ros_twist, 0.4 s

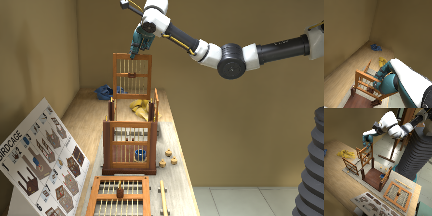R 436 -713 404, 25 -18 -95, -49 -87 3, 2, tips 15 37 125, 21 54 126, 4 54 125, -9 40 66, -21 39 59. Base. Camera 1011 296 621, -55 -76 -34, -82 57 5

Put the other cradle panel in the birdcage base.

twist: {linear: {x: 0.001, y: -0.001, z: -0.012}, angular: {x: 0.00, y: 0.00, z: 0.00}}
gripper: {position: 0.000}
thumb: {thumb_x: 0.000, thumb_y: 0.000, thumb_z: 0.000}
index: {index_x: 0.000, index_y: 0.000, index_z: 0.000}
middle: {middle_x: 0.000, middle_y: 0.000, middle_z: 0.000}
ring: {ring_x: 0.000, ring_y: 0.000, ring_z: 0.000}
little: {little_x: 0.000, little_y: 0.000, little_z: 0.000}
cmd_vel: {linear: {x: 0.000, y: 0.000}, angular: {z: 0.000}}
